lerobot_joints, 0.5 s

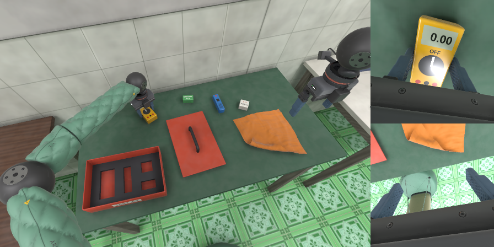R joints -14 130 25 127 125 -73 46, 553 -325 331, 0 0 -100, 0 -100 0, 110. L joints 89 34 -99 77 -88 80 -113, 927 203 26, 0 0 -100, 41 -91 0, 60. Torso joints 559. Base. Camera 305 137 801, 53 -12 -84, -26 -97 -3
{"right_j1.pos": -13.9, "right_j2.pos": 129.8, "right_j3.pos": 25.2, "right_j4.pos": 127.3, "right_j5.pos": 125.5, "right_j6.pos": -72.6, "right_j7.pos": 45.6, "right_grip.pos": 100, "left_j1.pos": 89.5, "left_j2.pos": 34.0, "left_j3.pos": -99.3, "left_j4.pos": 77.4, "left_j5.pos": -88.4, "left_j6.pos": 80.2, "left_j7.pos": -112.6, "left_grip.pos": 55, "t1.pos": 558.7, "forward.pos": 0.0, "left.pos": 0.0, "turn_left.pos": 0.0}

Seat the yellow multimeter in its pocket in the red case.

{"right_j1.pos": -13.8, "right_j2.pos": 129.8, "right_j3.pos": 25.1, "right_j4.pos": 127.3, "right_j5.pos": 125.4, "right_j6.pos": -72.6, "right_j7.pos": 45.6, "right_grip.pos": 100, "left_j1.pos": 90.5, "left_j2.pos": 34.4, "left_j3.pos": -98.9, "left_j4.pos": 77.9, "left_j5.pos": -87.8, "left_j6.pos": 81.5, "left_j7.pos": -112.5, "left_grip.pos": 43, "t1.pos": 558.9, "forward.pos": 0.1, "left.pos": -0.1, "turn_left.pos": 0.0}
